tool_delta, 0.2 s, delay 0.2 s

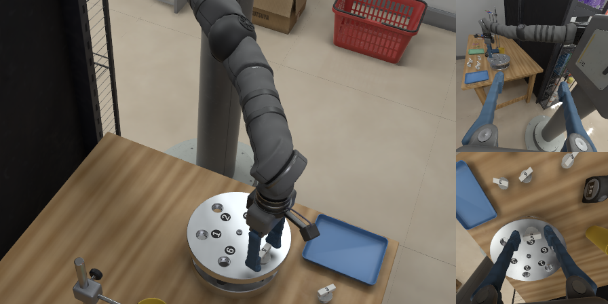R 138 1016 666, 1 100 -3, -61 -2 -79, 55. L 394 756 1333, -79 28 -55, -57 1 82, 124. Camera 1145, 5 74 67, 100 -6 0

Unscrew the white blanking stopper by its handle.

R500500500500500616500 L500500500
